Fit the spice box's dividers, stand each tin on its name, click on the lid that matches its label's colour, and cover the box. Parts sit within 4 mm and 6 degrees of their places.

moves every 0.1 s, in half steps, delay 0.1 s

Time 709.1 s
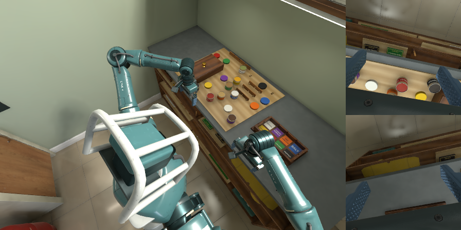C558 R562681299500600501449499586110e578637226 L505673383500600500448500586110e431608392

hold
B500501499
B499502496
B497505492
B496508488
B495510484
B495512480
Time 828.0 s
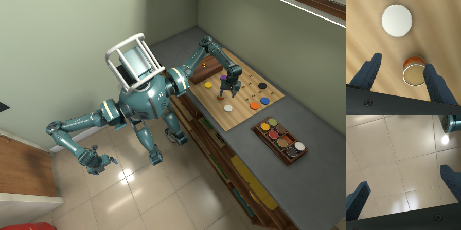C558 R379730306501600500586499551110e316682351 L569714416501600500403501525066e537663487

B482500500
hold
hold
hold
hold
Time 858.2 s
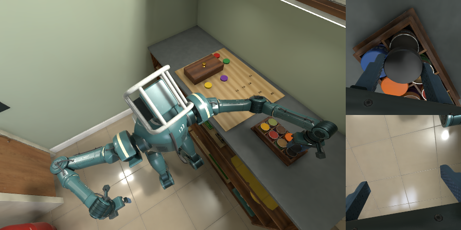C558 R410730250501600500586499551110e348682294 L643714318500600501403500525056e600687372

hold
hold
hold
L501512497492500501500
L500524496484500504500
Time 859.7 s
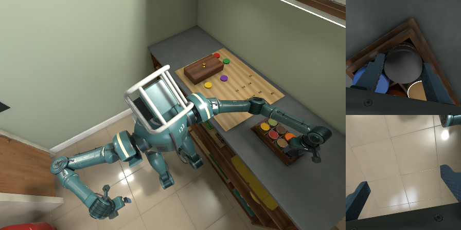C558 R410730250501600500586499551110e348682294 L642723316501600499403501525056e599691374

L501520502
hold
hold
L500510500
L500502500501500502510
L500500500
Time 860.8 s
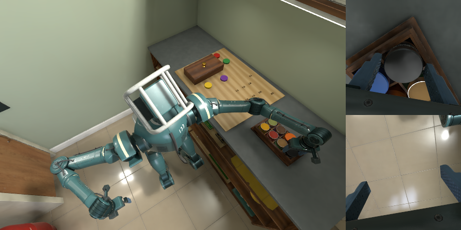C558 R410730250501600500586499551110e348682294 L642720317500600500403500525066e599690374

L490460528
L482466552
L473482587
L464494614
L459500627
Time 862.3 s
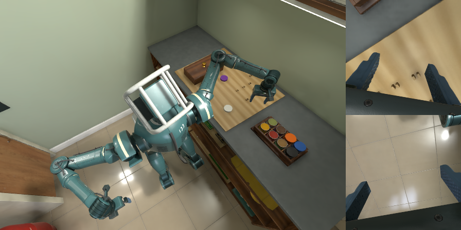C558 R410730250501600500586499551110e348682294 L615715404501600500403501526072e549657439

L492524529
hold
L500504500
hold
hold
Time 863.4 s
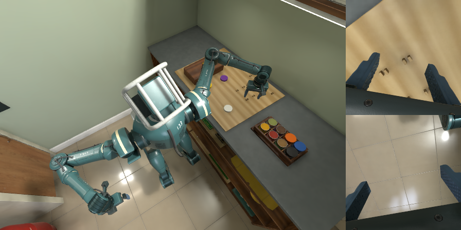C558 R404730260501600500586499551110e342682304 L608718416500600500403500526072e541658450

B443501501
B439501501
B437500501
B437500500
B440501500
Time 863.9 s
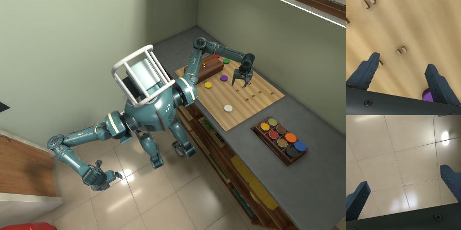C558 R389730287501600500586499551110e326682333 L593718443500600500403500526072e524658479

B446501501
B454500501
B464500501
B475500500
B487500500
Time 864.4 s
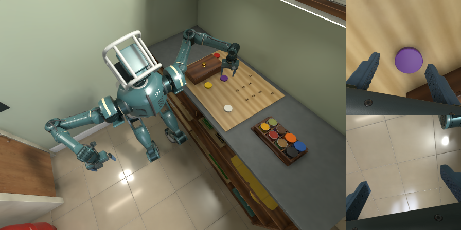C558 R376729310501600500586499551110e314682353 L579718467501600500403501525072e512658500

hold
hold
hold
hold
hold
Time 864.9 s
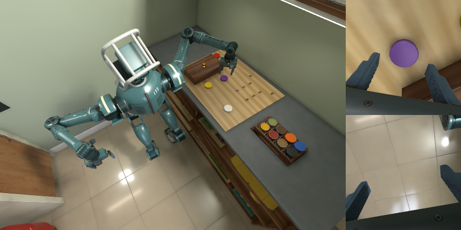C558 R376730310501600500586499551110e314682354 L579718467500600500403500525072e511658501

L500522504
L500544506
L500552504
L499550503
L500538500
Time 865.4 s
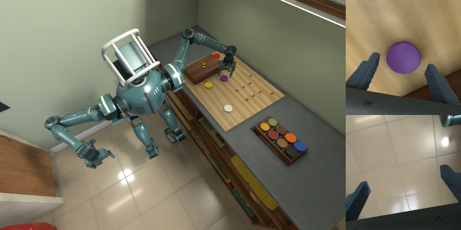C558 R376730310501600500586499551110e314682354 L579729469500600500403500525072e512660501

L500524500500500500470
L500512500
hold
hold
hold
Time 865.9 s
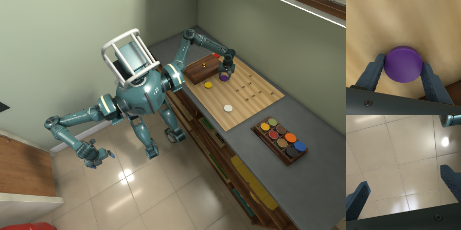C558 R376730310501600500586499551110e314682354 L579732469500600500403500525056e513660501

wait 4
L502500499
hold
hold
hold
L499482498
L502464495
L507456486
L514458471
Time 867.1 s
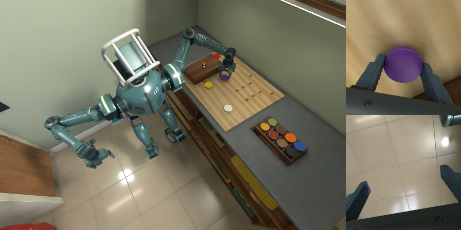C558 R376730310501600500586499551110e314682354 L580727468501600500403500525056e513659500

L529466445e545506484
L543476420
L553484403
L555488396
L556488393
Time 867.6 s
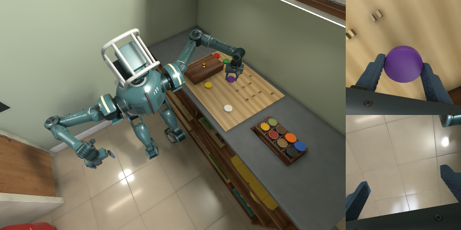C558 R376730310501600500586499551110e314682354 L590719448500600500403500525056e532661491

L558488392
L558490392
L556490393
L556488393499498498500
L557488395
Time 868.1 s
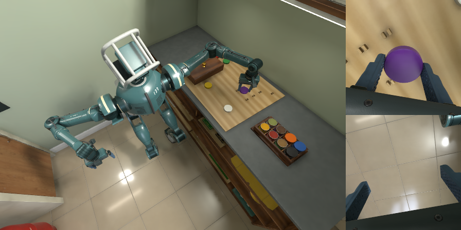C558 R376730310501600500586499551110e314682354 L605716418500600500403500525056e556677467

L555490402e552558378
L550490411
L537490431
L523494456
L514496481
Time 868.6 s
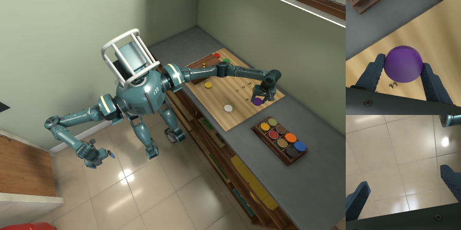C558 R376730310501600500586499551110e314682354 L617714394499600500403499524056e565685439

hold
hold
hold
L500500500 B504500500
B515500500
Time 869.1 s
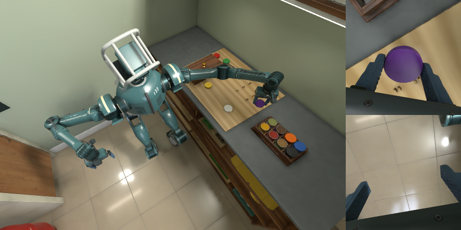C558 R376729310501600500586499551110e314682353 L618714393500600500403500525056e565685438

B529500499
B542499498
B551499498
B556499498
B557500498
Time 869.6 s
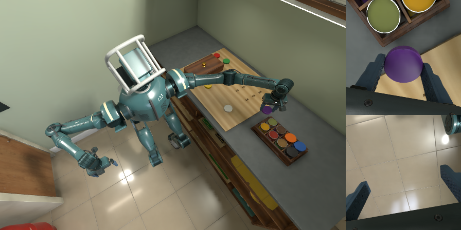C558 R385730293501600500586499551110e325682334 L628714374500600500403500525056e577685417

B553500498
B544499499
B532499499
B518500499
hold
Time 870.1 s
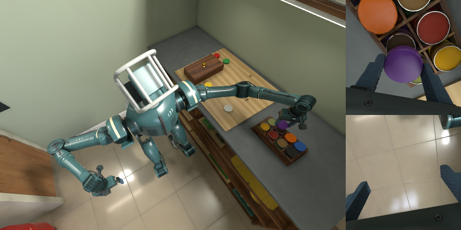C558 R397730272501600500586499550110e335682316 L640714351500600501403500526056e587685398

L499498503
hold
hold
hold
hold
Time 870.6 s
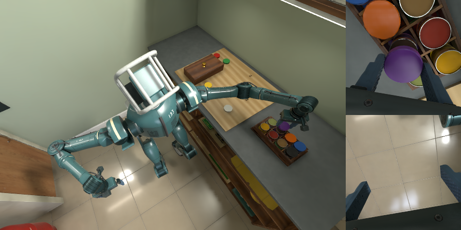C558 R397730272501600500586499550110e335682316 L640714352500600500403500526056e587685398

L500518496488500503500
L501536493476500505500
L501532497483500505500
L499518498
L498510496
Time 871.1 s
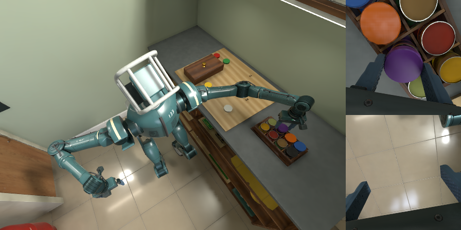C558 R397730272501600500586499550110e335682316 L640720350497599489403500526056e586688402

L498506496504500498500
L498506496514500497500
L499508498522500495500
L500516500
L501522502504500498500
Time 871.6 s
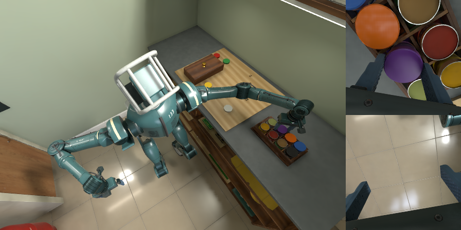C558 R397730272501600500586499550110e335682316 L640723350500600500403500526056e587688399

L501516502
hold
hold
L500508500
L500502500502500499510
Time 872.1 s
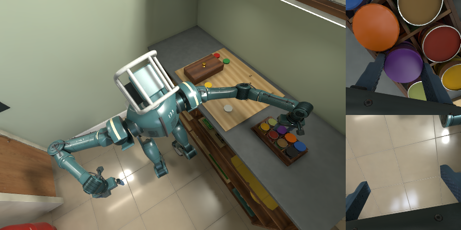C558 R397730272501600500586499550110e335682316 L640723350500600500403500526056e587688399

L500500500
L500500500500500500500
hold
L500496500
L499480503
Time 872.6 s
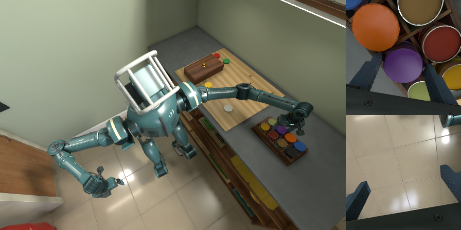C558 R397730272501600500586499550110e335682316 L640723350500600500403500526066e587688399

L497464508500500500506
L493460525
L486466546
L478480578
L467494606
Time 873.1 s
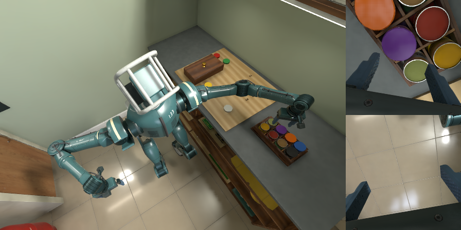C558 R397730272501600500586499550110e335682316 L637714360501600500403501526072e585685409

L463498621
L461498622501500502500e439428622
L461500622e428422605
L463502623501500502500e422432590
L463502623e422448575
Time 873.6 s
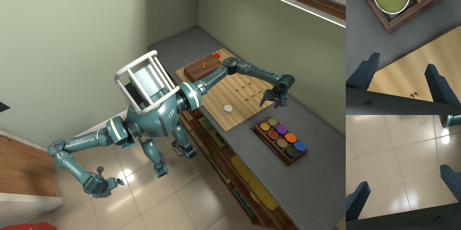C558 R397730272501600500586499550110e335682316 L627714394501600501403500526072e568667440

L463500621
L463500621
L463500621502500499500
L463500621
L463500623
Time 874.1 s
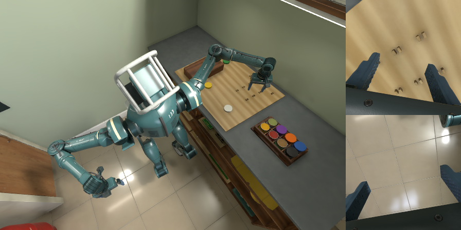C558 R397730272501600500586499550110e335682316 L617714428501600502403501526072e547659456

L465500622
L465500620
L463500621503500501500
L463500621
L465500622
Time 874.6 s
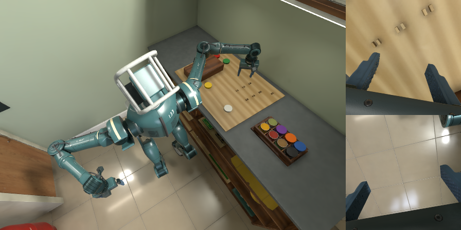C558 R397730272501600500586499550110e335682316 L607714461501600502403500526072e531659462

L465500622502498499500
L465502620
L463502621
L463500623503500501500
L465500620
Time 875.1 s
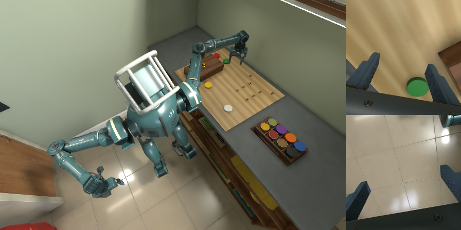C558 R397730272501600500586499550110e335682316 L597714495501600502403500525072e528663464

L469502605
L475506588504500498500
L486516555
L495522524
L502516506
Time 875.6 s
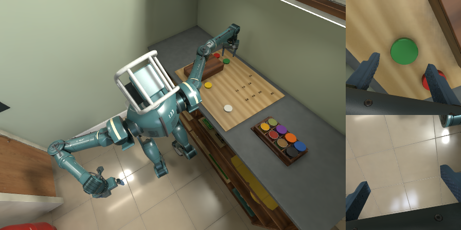C558 R397730272501600500586499550110e335682316 L591717515501600503403501525072e534668463

L503506501
hold
hold
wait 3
L499498503
hold
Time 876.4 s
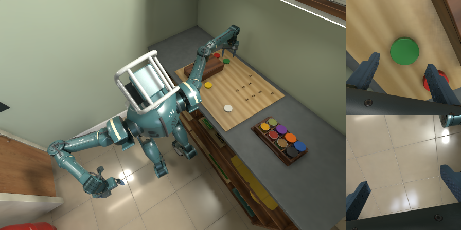C558 R397730272501600500586499550110e335682316 L591718515501600504403500525072e534668463

L500500500
hold
L500504500
L500522500
L499542503
L499552503
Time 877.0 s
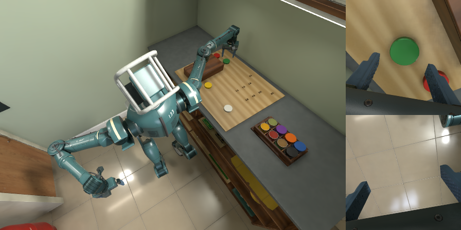C558 R397730272501600500586499550110e335682316 L591721515501600504403500525072e534670464

L500550500
L500538500
L500526500500500500470
L500514500
hold
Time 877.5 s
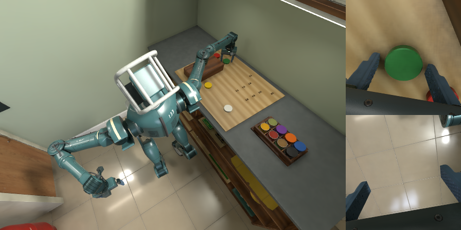C558 R397730272501600500586499550110e335682316 L591732515501600504403500525059e533675464

hold
hold
hold
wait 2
L500478500
L500454500
